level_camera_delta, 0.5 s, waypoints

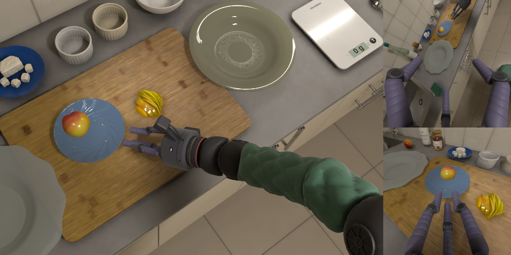R -63 868 345, -86 41 32, 11 -46 88, 25. L -229 618 -136, 7 59 80, 98 12 -17, 102. Camera 953, 7 92 40, 100 -7 0

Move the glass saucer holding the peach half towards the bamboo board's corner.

R473537510501501500500 L500500500500500500500
